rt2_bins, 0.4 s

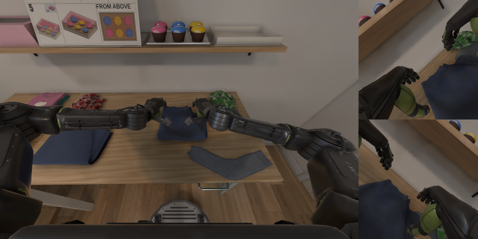R 534 -90 984, 39 8 -92, 90 18 39, 73, tips 15 2 124, 21 90 125, 4 91 125, -13 91 121, -27 91 108. L 533 92 986, 38 -9 -92, -89 22 -39, 73, tips 15 -3 124, 21 -90 125, 4 -91 125, -13 -91 122, -28 -93 108. Base. Head 0 49. Camera 102 0 1427, 66 0 -75, 0 -100 0

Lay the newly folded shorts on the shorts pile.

0 80 114 120 130 118 109 61 128 128 128 128 128 128 128 128 128 128 128 128 128 128 128 78 129 120 125 118 153 61 128 128 128 128 128 128 128 128 128 128 128 128 128 128 128 128 128 128 128 128
